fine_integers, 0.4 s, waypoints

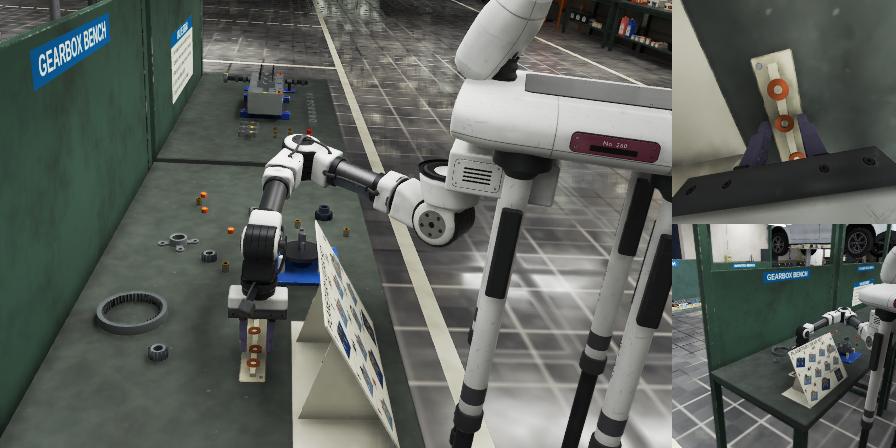R 546 272 27, 1 1 -100, 94 34 1, 38. Base. Camera 149 1295 786, 22 -89 -41, -96 -27 7
54608,27246,2744,17977,25717,218,3766,0,0,0

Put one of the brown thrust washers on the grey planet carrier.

54630,27267,2439,17976,25715,233,1867,-15,9,0
